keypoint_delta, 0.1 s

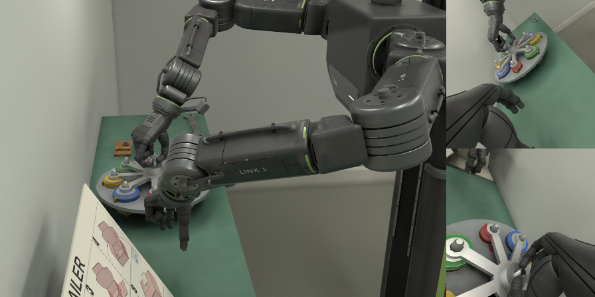R -149 540 1164, 0 100 0, -72 0 -69, 8, tips 14 24 89, 15 51 90, 5 37 55, -8 35 48, -18 35 44. L -81 542 890, 0 100 0, 46 0 -89, 62, tips 13 -2 105, 20 -77 106, 5 -77 105, -9 -34 55, -18 -33 50. Base. Camera 1419, 0 39 92, 100 -1 0

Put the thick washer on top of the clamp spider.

R500501500497500497503500503t500503501i500497502m500499508r500499507l501498507 L500500500502500496498500504t500500500m500500500r500500499l500500499 B500500500
